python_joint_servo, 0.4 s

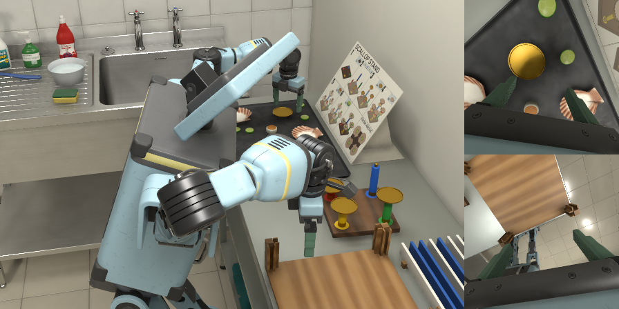R joints 12 134 32 124 136 -80 46, 333 -274 1190, 0 0 -100, 0 -100 0, 110. L joints 105 92 -87 75 92 -87 -142, 349 702 974, 1 -1 -100, 82 -58 1, 89. Torso joints 457. Base. Camera 205 -1320 2092, -3 83 -55, 100 2 -1
right.servo_j([0.214, 2.342, 0.551, 2.170, 2.381, -1.390, 0.799])
right.gripper.move(0.110)
left.servo_j([1.833, 1.611, -1.524, 1.315, 1.597, -1.524, -2.483])
left.gripper.move(0.089)
torso.move(0.457)
base.move(0.000, 0.000, 0.000)

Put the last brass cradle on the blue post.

left.servo_j([1.775, 1.586, -1.554, 1.138, 1.637, -1.442, -2.629])
